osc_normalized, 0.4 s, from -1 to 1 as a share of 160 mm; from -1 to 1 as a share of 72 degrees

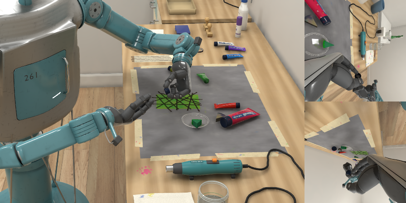R 478 139 163, 34 81 48, -40 59 -70, 34, tips 15 23 124, 21 71 125, 4 71 125. L 484 228 159, 8 -99 10, -54 4 84, 7, tips 16 -32 124, 15 -61 125, 7 -45 62. Camera 1338 -826 904, -57 65 -50, 75 66 0

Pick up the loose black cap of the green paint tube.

[-0.080, 0.250, -0.084, -0.030, 0.309, 0.039, 0.30, 0.000, 0.000, 0.000, 0.000, 0.000, 0.000, 0.000, 0.000, 0.000, 0.001, -0.002, -0.001, -0.004, -0.001, 0.003, 1.00, -0.006, 0.053, 0.019, -0.007, -0.041, 0.013, 0.000, 0.000, 0.007]
